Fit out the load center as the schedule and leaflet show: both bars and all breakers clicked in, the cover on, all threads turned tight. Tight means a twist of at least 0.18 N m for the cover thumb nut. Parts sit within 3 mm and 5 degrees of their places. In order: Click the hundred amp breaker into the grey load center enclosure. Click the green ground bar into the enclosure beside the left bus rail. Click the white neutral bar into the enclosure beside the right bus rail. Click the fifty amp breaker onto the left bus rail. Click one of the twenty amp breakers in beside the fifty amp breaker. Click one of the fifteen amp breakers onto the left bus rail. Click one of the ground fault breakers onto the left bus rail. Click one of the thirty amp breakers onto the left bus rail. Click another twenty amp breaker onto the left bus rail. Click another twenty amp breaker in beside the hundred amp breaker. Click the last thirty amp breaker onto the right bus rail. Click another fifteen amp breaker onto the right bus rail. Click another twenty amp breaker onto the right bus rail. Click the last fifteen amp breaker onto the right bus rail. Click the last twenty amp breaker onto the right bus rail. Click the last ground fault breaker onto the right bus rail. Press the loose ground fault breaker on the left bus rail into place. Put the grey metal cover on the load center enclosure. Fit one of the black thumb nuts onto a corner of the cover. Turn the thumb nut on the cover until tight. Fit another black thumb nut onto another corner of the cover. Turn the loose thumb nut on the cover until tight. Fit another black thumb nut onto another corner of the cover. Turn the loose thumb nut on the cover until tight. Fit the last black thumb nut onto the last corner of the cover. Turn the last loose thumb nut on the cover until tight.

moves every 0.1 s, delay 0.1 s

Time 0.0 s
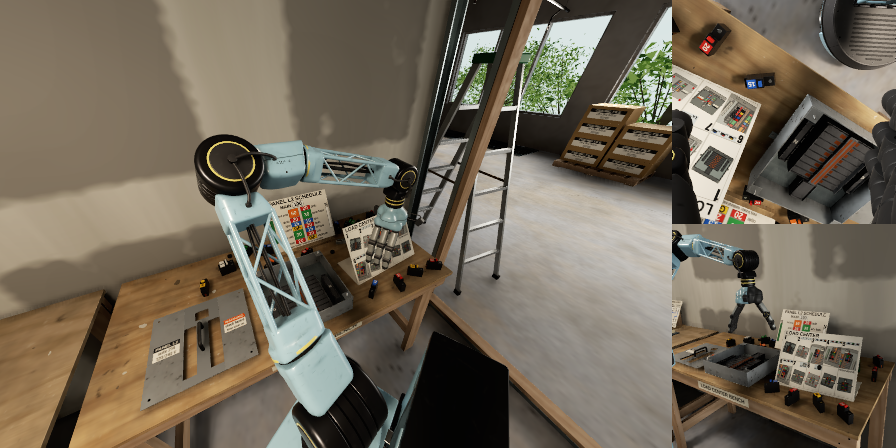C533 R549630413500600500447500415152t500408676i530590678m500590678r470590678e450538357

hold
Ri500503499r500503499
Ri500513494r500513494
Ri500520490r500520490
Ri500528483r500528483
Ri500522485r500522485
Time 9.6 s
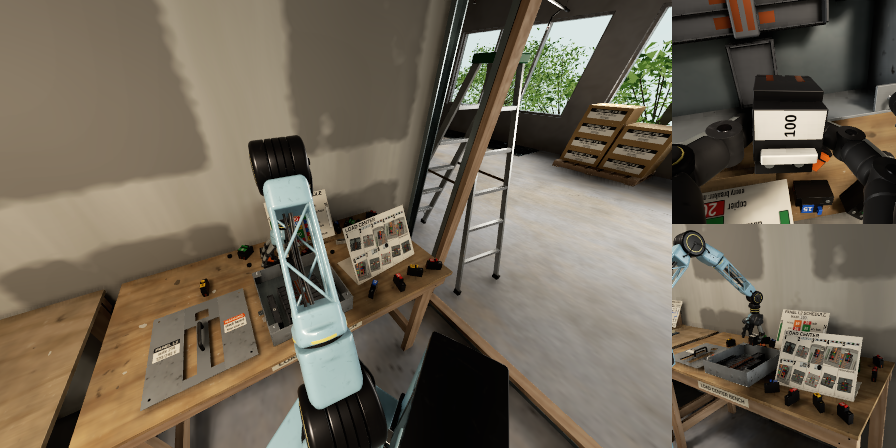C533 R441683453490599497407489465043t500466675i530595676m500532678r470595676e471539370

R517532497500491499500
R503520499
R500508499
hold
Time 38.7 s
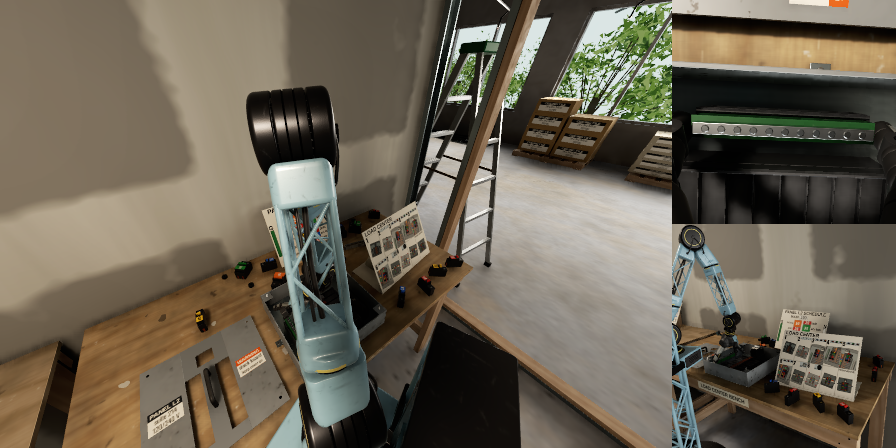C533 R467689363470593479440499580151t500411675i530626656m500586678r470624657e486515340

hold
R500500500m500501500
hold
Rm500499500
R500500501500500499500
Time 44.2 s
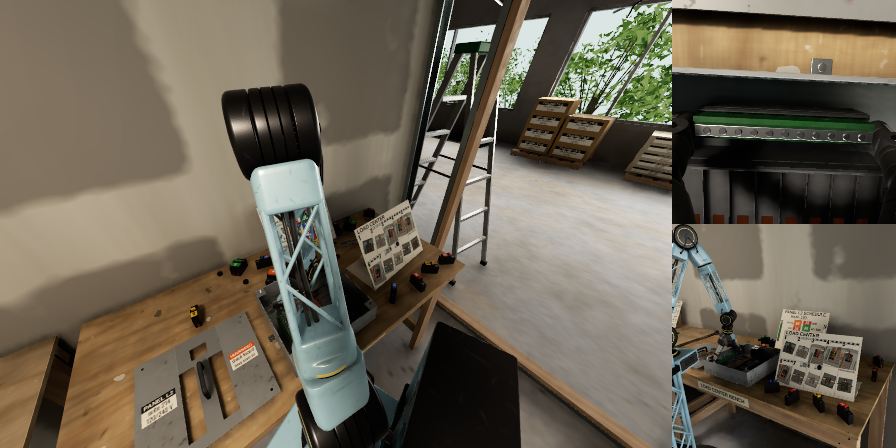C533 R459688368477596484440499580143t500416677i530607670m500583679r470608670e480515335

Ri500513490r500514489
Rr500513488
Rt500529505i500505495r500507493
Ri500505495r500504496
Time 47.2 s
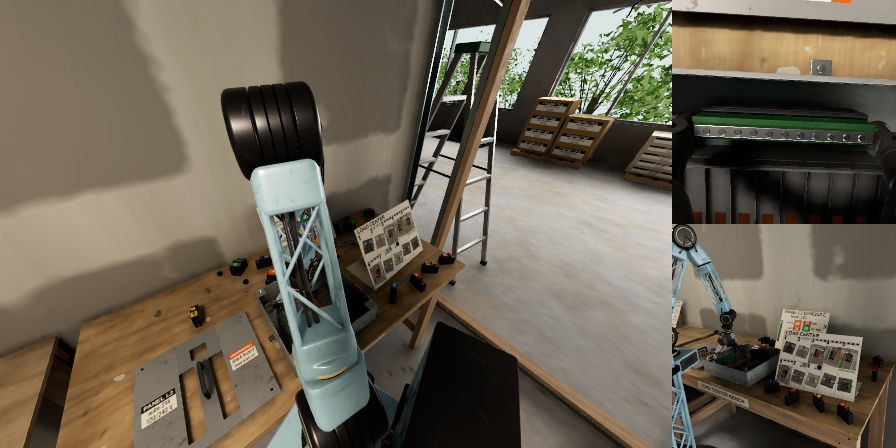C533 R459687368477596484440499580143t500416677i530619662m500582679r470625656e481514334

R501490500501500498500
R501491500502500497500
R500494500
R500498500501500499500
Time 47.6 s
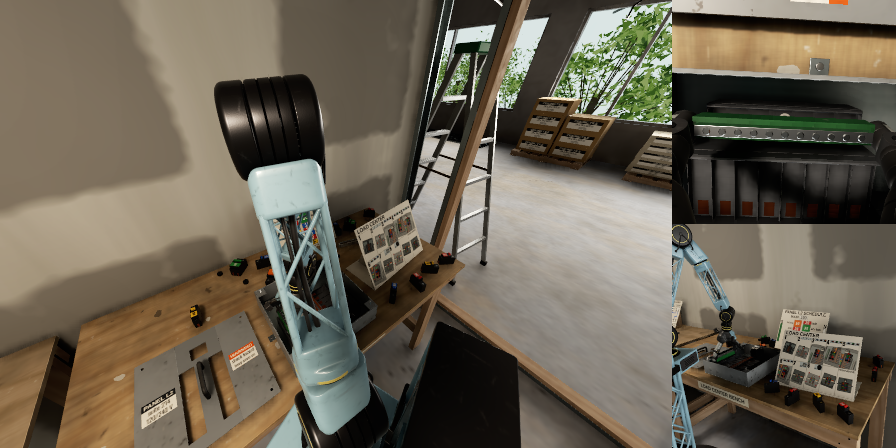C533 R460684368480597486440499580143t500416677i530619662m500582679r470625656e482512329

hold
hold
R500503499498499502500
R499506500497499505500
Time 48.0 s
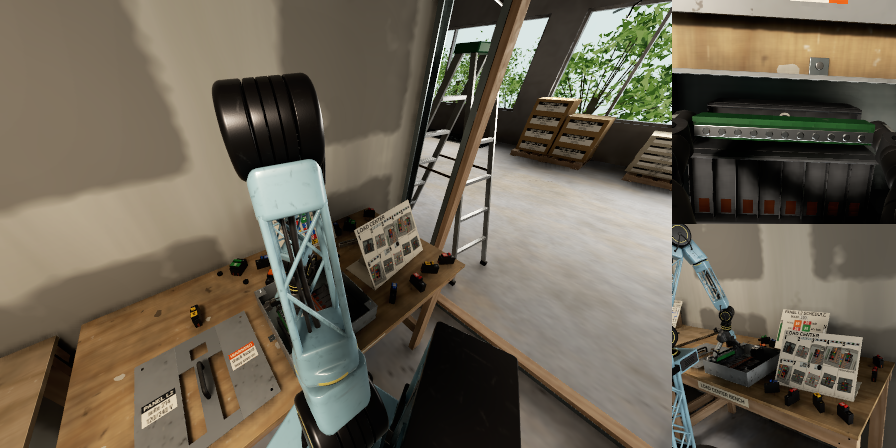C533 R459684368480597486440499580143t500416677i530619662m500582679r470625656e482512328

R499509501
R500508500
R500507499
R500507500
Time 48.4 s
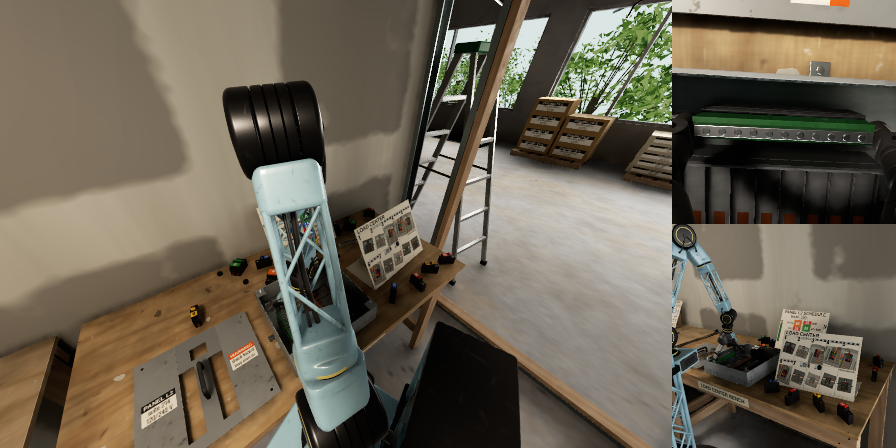C533 R459687368476596484439499580143t500416677i530619662m500582679r470625656e482514334

R500506500
R500504500
hold
hold
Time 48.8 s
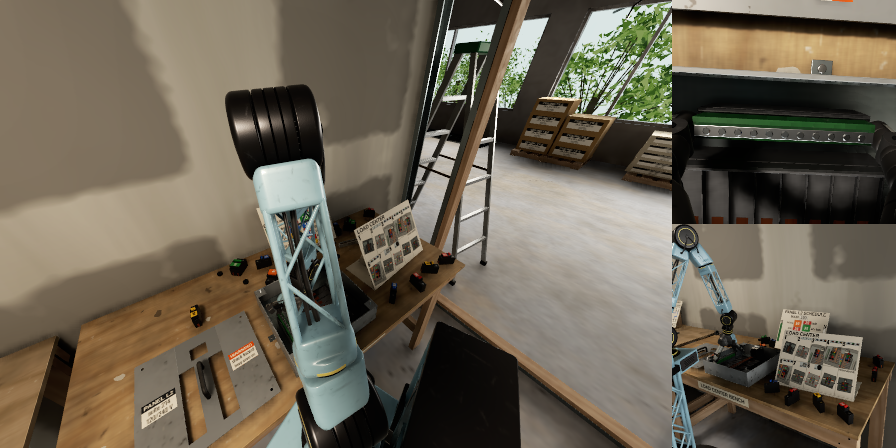C533 R459689368476596484440499580144t500416677i530619662m500582678r470625656e481515337

R499505499
R499507499
R499507499
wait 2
R499511499
R498513499
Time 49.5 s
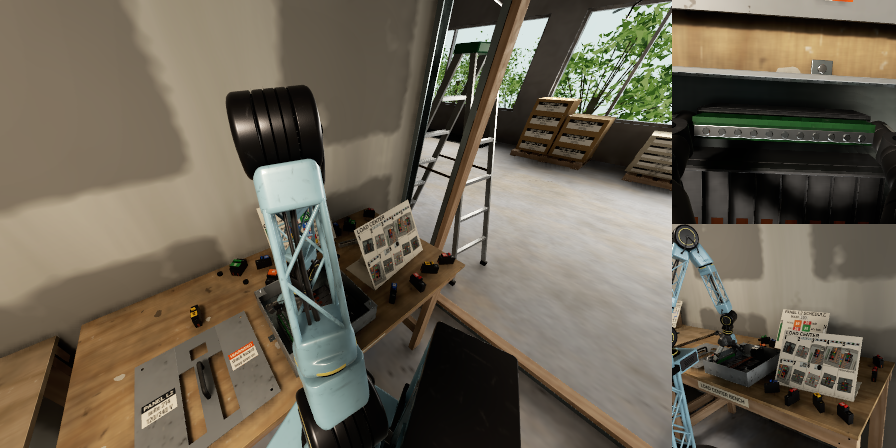C533 R459689368476596484440498580144t500415677i530619662m500583678r470625656e481515337

R498513499
hold
hold
R499509499
R500504499
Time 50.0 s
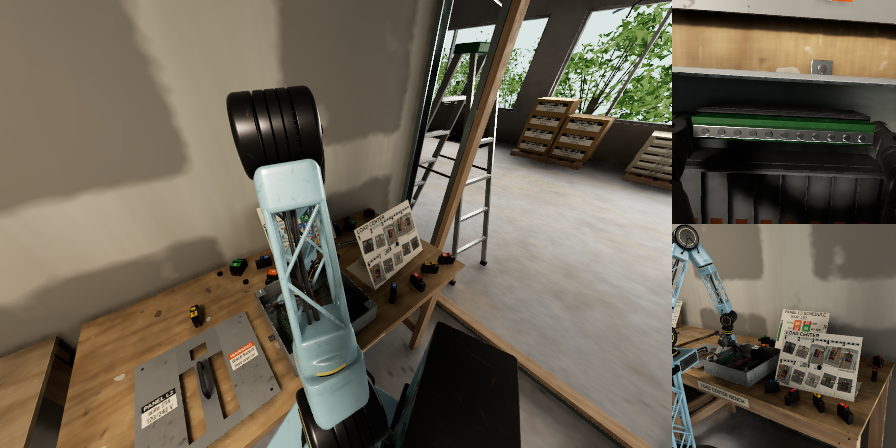C533 R459689368476596484440498580144t500415676i530619662m500582678r470625656e481515338

R500501499
R500499499r500501498
hold
Rr500503497
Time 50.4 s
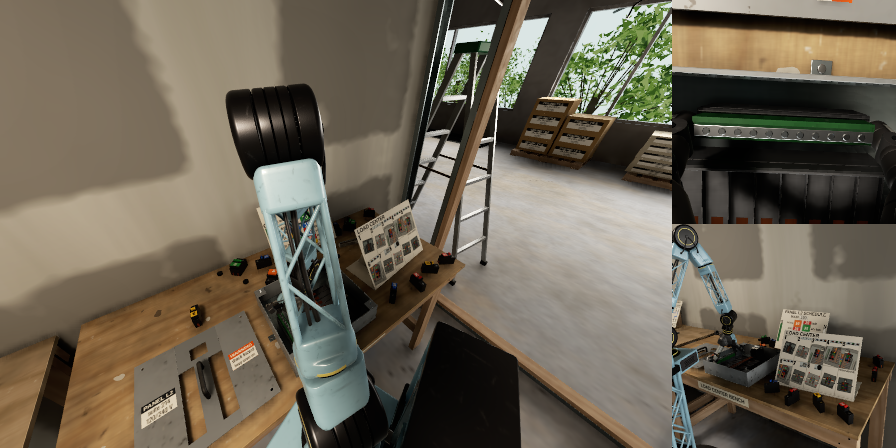C533 R459688368476596484440498580143t500415677i530619662m500582679r470624657e481515336

hold
hold
Rt500515504i500503498m500475505r500501499
Rt500499500i500501500m500500501r500497502
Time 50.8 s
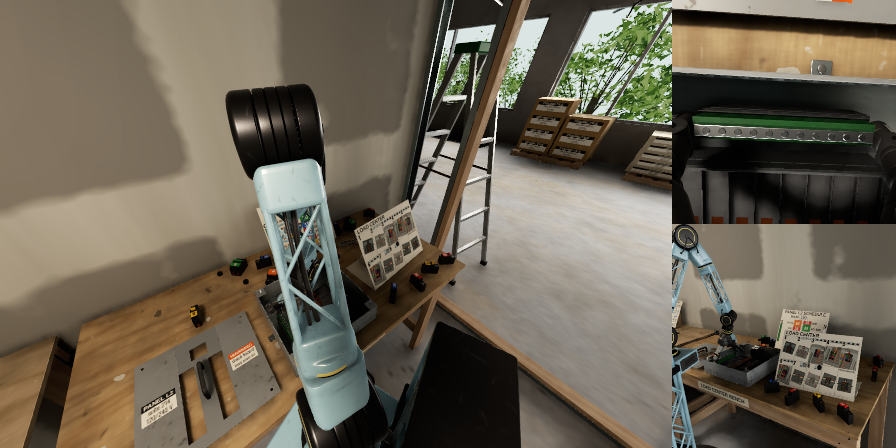C533 R459689368476596484440498580144t500415677i530619662m500582678r470626656e481515336

Rm500501500
Rt500499500i500499501
Rm500499500
Rt500499501m500499501r500505496
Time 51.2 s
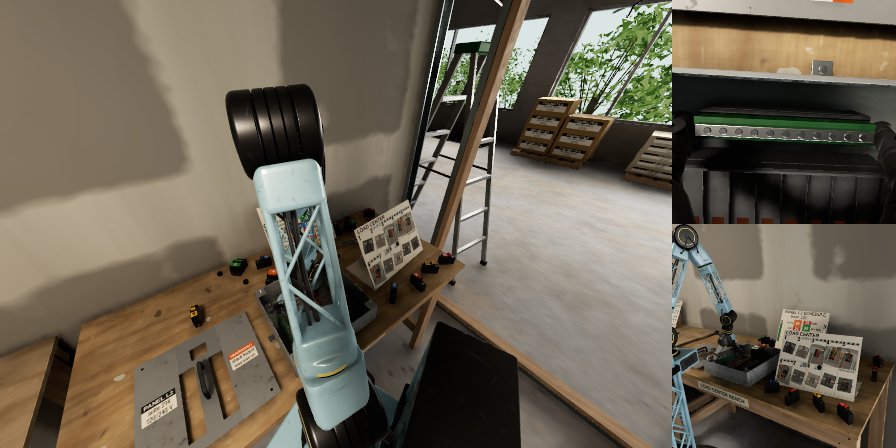C533 R459689368476596484440499580149t500413676i530619662m500586678r470618663e481515336

Rt500495500m500503501
Rt500494500i500503497m500505501r500506495
Ri500505496m500504500
Rr500502498
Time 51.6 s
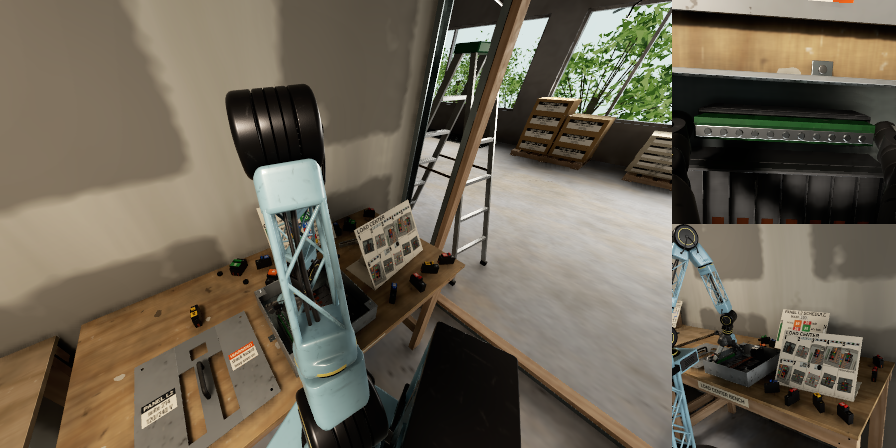C533 R459689368476596484440499580152t500407676i530619662m500590678r470623659e481515336

R500499500
R500498500t500501500i500505496
R500496500r500503497
R500494500
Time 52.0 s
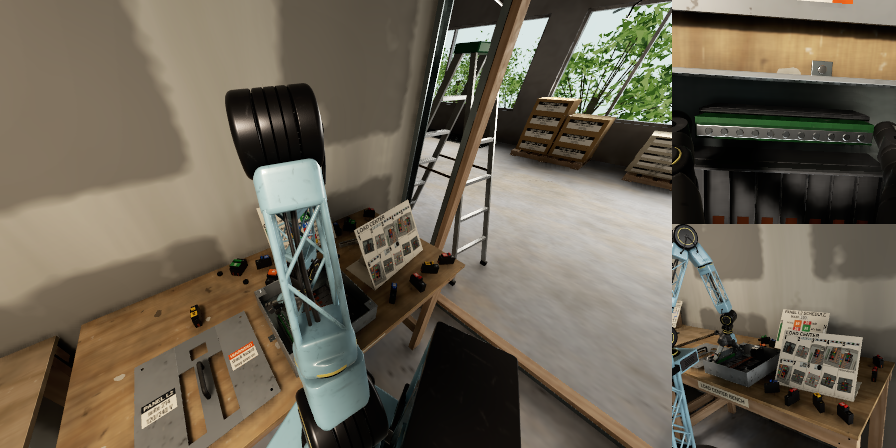C533 R459688368476596484440498580152t500408677i530623659m500591678r470622660e481515336

R500494500
hold
hold
hold
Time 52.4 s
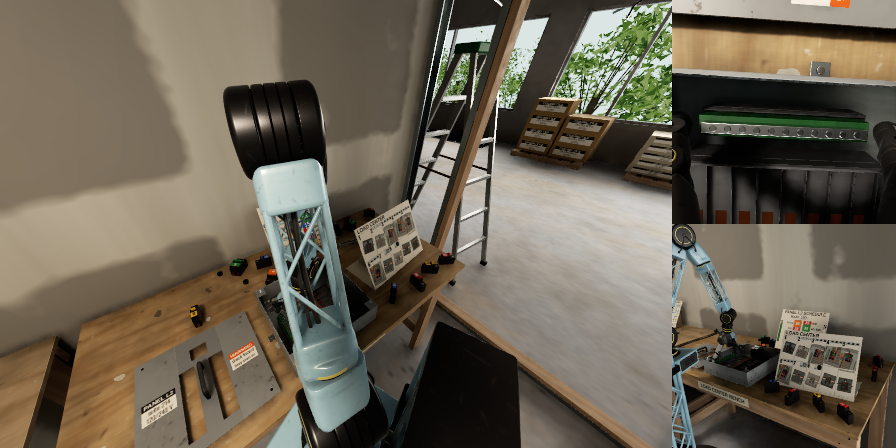C533 R459686368476596484440498580152t500408676i530625657m500591678r470622659e482513333

Rt500503500m500496500r500503497
Rt500507500m500493500
Rt500509500m500490500
Rt500510499m500490499r500503497
Rt500506501i500499501m500494502
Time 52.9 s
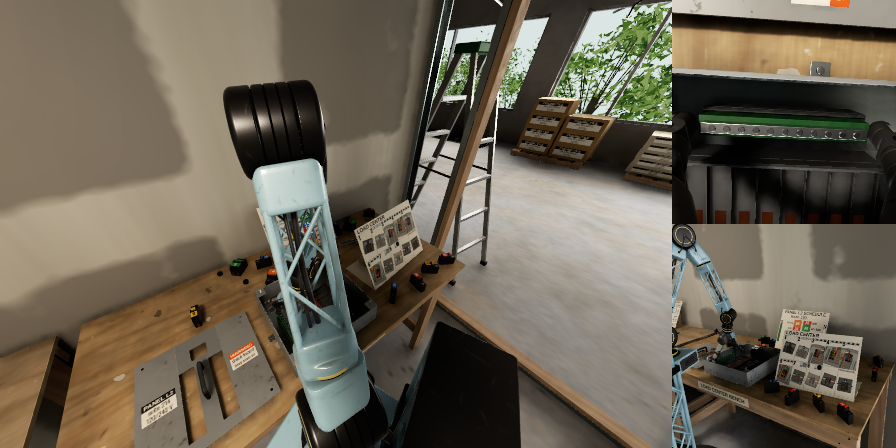C533 R459686368476596484440498580147t500414677i530625657m500585678r470622660e482514333

Rt500512505i500495504m500476507r500499500
Rt500523507i500493506m500457507r500496503
Rt500528507i500493506m500451505r500494505
Rt500530505i500492506m500451503r500495504
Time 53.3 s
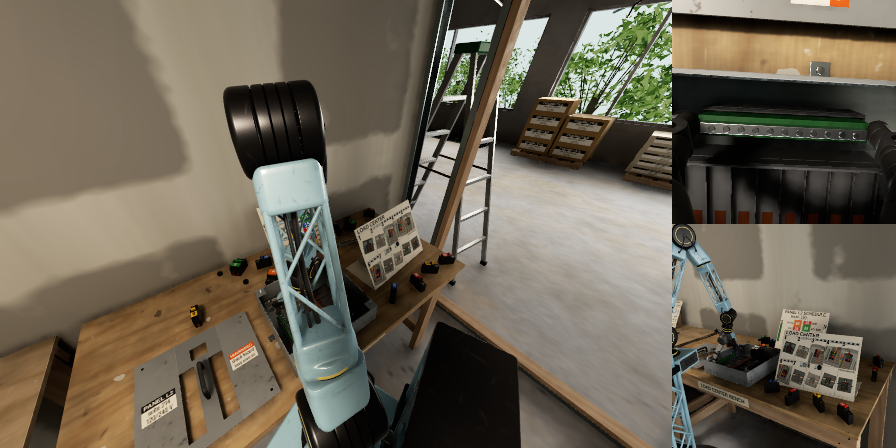C533 R459686368476596484440498580144t500415677i530621660m500583679r470617664e482514333

Ri500492506r500496503
Ri500492506r500496503
Ri500492505
Ri500492505r500497502
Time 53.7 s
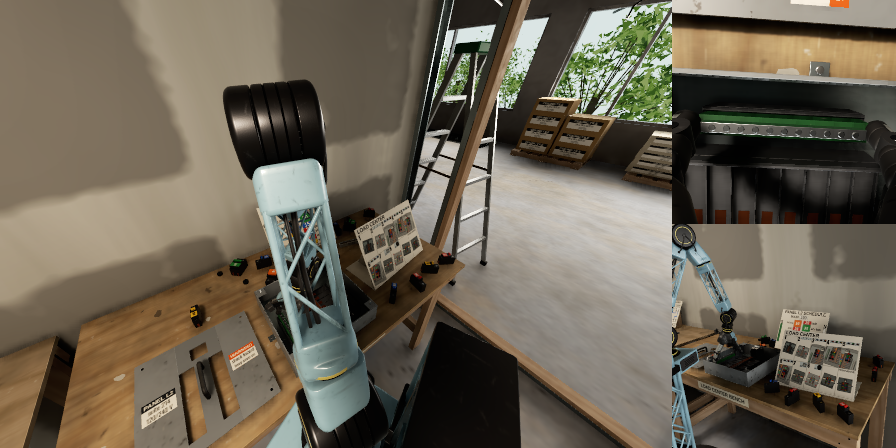C533 R459686368476596484440498580143t500416678i530612667m500582679r470611668e482513333

R500503500
R499507499i500493504
R499511499
R499515498
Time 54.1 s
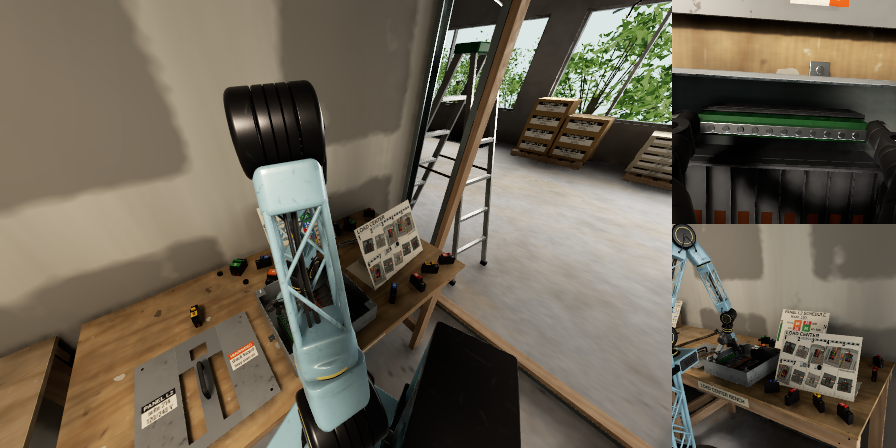C533 R459686368476596484440498580143t500416677i530604672m500582679r470608670e482514334

R499516498i500497501
hold
Ri500497501
Ri500496501
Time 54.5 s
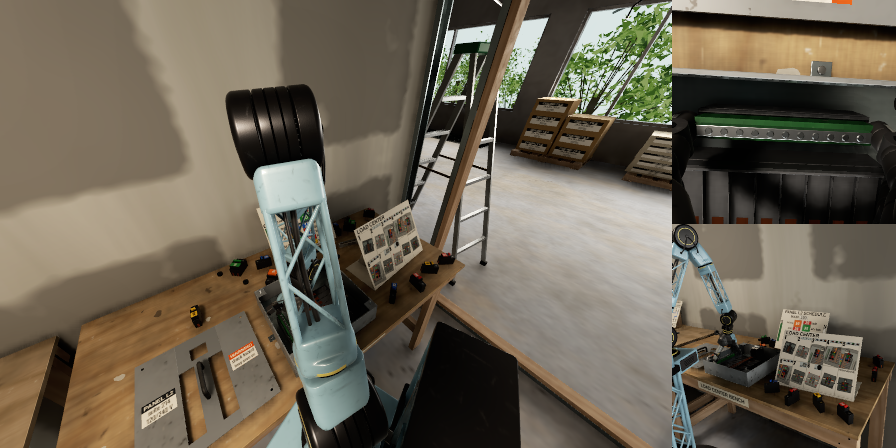C533 R459688368476596484440498580143t500416677i530598675m500583678r470608670e481515336

hold
R499506499
R500499500
R501497500
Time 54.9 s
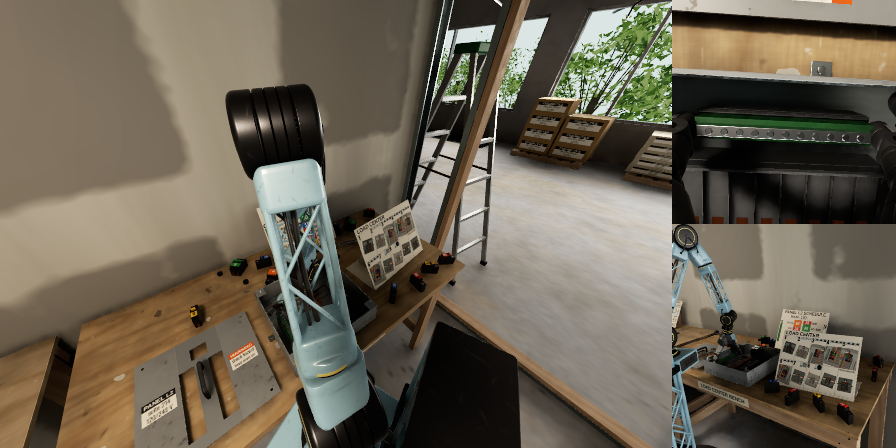C533 R459688368476596484440498580143t500416677i530594676m500583678r470608670e481515336

R501497500
hold
hold
R501499500t500515503m500475504
R501500500t500501500m500500501
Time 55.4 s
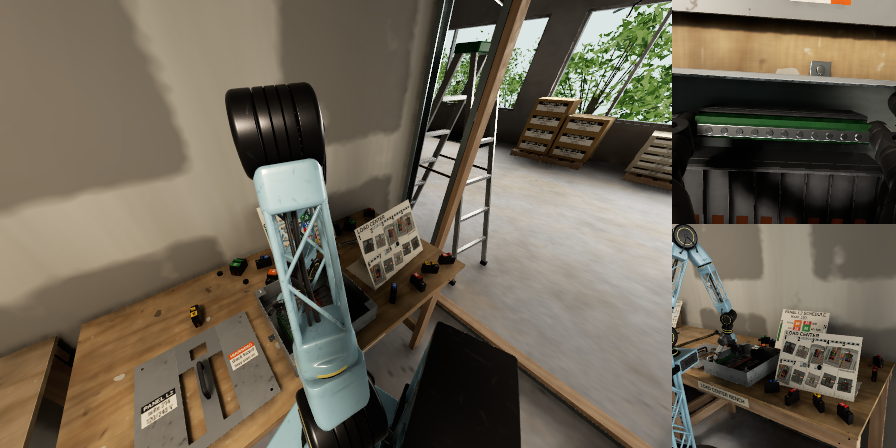C533 R459688368476596484440498580143t500416677i530594676m500582679r470608670e482514335

Rt500499500m500501500
hold
Rt500499501m500499501
R500500500t500499501i500502499m500500501r500501499
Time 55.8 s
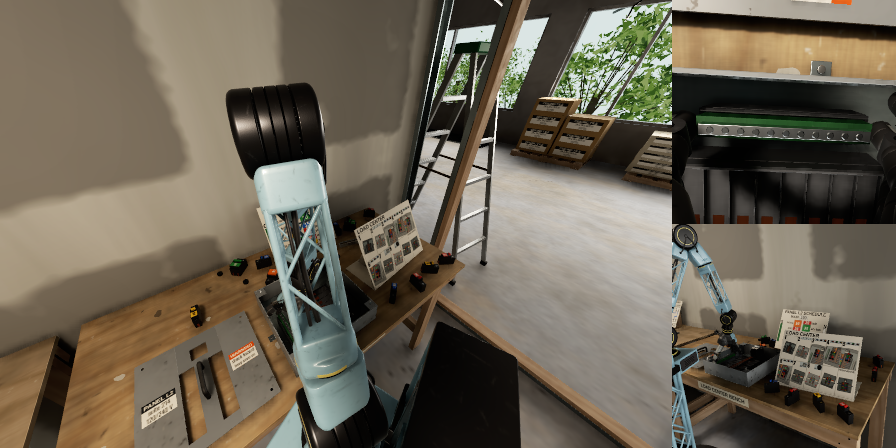C533 R459688368476596484440498580148t500414677i530594676m500585678r470608670e482514335

R500499500t500495500i500504498m500504501r500502499
R501496500t500494499i500514493m500505500r500509493
R503488502i500522488r500511492
R505479503i500520488r500510492
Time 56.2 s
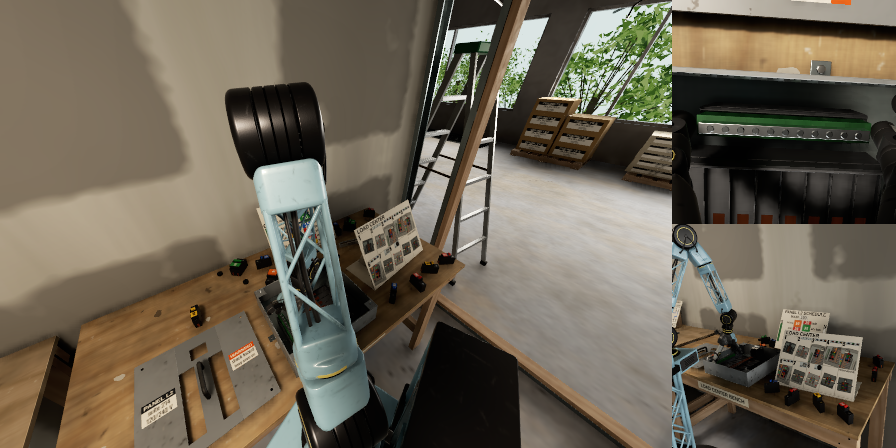C533 R459687368476596484440498580152t500409677i530599674m500590679r470610669e482514334

R507469505i500515489r500509492
R509465506i500509493r500505495
R508468506i500506495r500503497
R506476504
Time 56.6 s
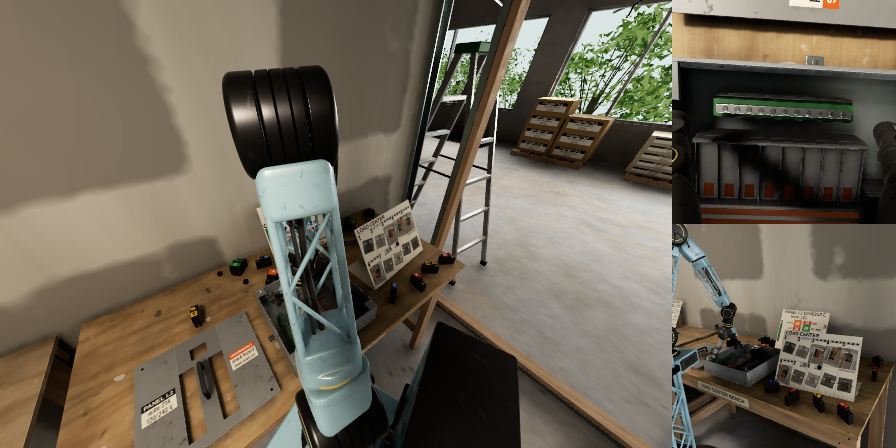C533 R462676370476596484440498580152t500407676i530621660m500591678r470618663e487509323

R503487502i500501499r500503497
R501495501i500501499
hold
Rr500506495
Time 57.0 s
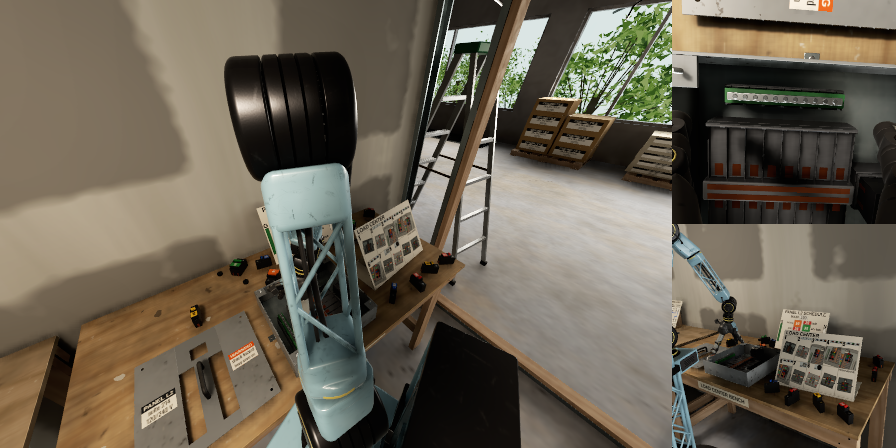C533 R464669371476596484440498580152t500407676i530624658m500591678r470616665e491507317

B501500501
B509500501
Rr500505496 B524500501
R499501501r500505496 B536500500
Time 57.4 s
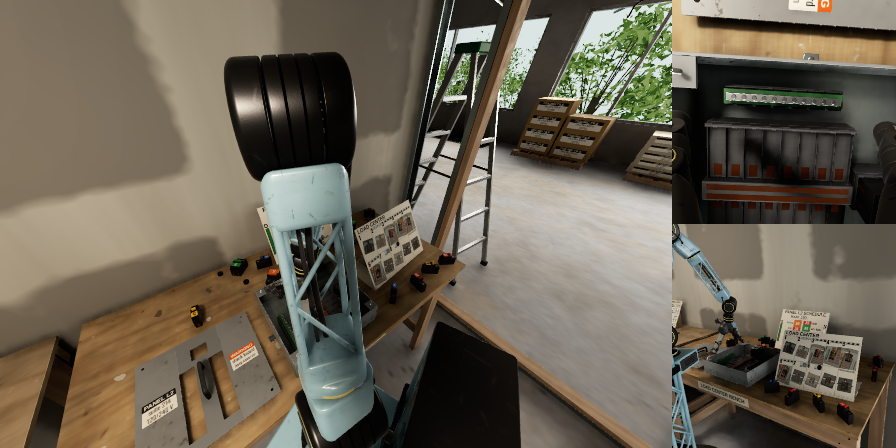C533 R463669371476596484440498580152t500407676i530625657m500591678r470618663e490507318

Rr500505496 B538500500
Rr500504496 B528500500
hold
hold
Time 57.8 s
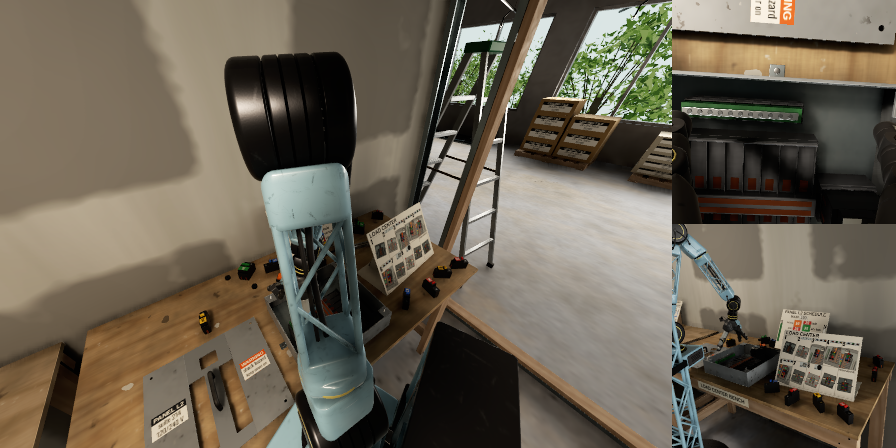C533 R464669371476596484440499580152t500407676i530625657m500591678r470623659e491507317

hold
hold
R507501516500503499500
R517500532501506498500
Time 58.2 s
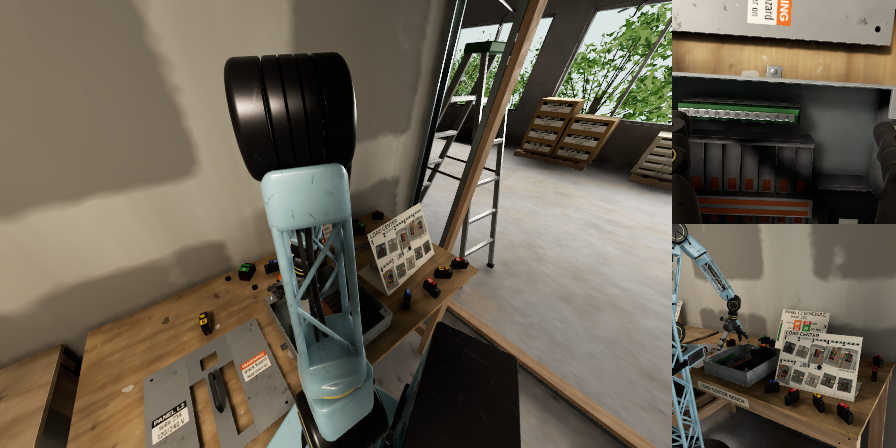C533 R464669371476596484440499580152t500407676i530625657m500591678r470624657e491507317

R525501548502512497500
R528502556503517496500
R530502559503520494500
R530502561503522493500
